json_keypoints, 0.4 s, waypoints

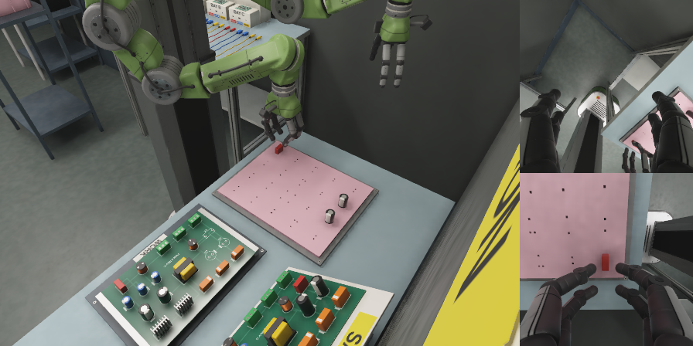R 335 24 46, 0 0 -100, -100 -7 0, 26, tips 18 -21 147, 18 21 147, -18 21 146, -18 -21 146. L 472 295 191, 0 0 -100, 64 -77 0, 126, tips 18 74 147, 18 -74 147, -18 -74 147, -18 74 147. Base. Camera 829 -576 682, -49 50 -71, 73 68 -3
{"right": {"points": [335.1, 24.5, 165.8, 358.2, 25.8, 45.8, 312.0, 22.7, 45.8], "thumb": [18.4, -21.3, 146.6], "index": [18.4, 21.1, 146.9], "middle": [-18.4, 20.9, 146.4], "ring": [-18.4, -21.2, 146.3]}, "left": {"points": [472.3, 295.3, 311.2, 519.4, 239.1, 191.4, 425.5, 351.1, 191.1], "thumb": [18.4, 74.0, 146.6], "index": [18.4, -74.1, 146.5], "middle": [-18.4, -74.1, 146.5], "ring": [-18.4, 74.1, 146.5]}, "base": [0.0, 0.0, 0.000]}

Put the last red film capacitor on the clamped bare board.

{"right": {"points": [334.7, 23.4, 138.9, 358.4, 25.2, 19.0, 311.4, 22.0, 18.9], "thumb": [18.4, -21.5, 146.7], "index": [18.4, 21.0, 147.0], "middle": [-18.4, 21.3, 146.4], "ring": [-18.4, -21.0, 146.1]}, "left": {"points": [472.6, 294.4, 311.4, 519.3, 238.3, 191.4, 425.5, 350.3, 191.5]}, "base": [0.5, -0.1, 0.000]}
